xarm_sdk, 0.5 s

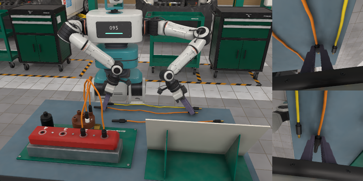R 357 -54 21, -3 -33 -94, 100 -10 0, 19. L 403 437 22, 5 58 -82, -100 8 0, 15. Base. Camera 1578 148 759, -89 -1 -46, -1 100 -1
right.set_servo_cartesian([357.2, -54.3, 21.4, 180.0, 19.5, 84.5])
right.set_gripper_position(128)
left.set_servo_cartesian([403.0, 437.3, 21.7, 180.0, 35.3, -94.8])
left.set_gripper_position(98)
base.move(0.0, 0.0, 0.0)

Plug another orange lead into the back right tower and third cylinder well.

right.set_servo_cartesian([374.2, -84.2, 86.9, 180.0, 5.1, 81.9])
right.set_gripper_position(0)
left.set_servo_cartesian([389.9, 385.8, 92.4, 179.9, 20.9, -87.2])
left.set_gripper_position(1)
base.move(0.1, 0.0, 0.0)
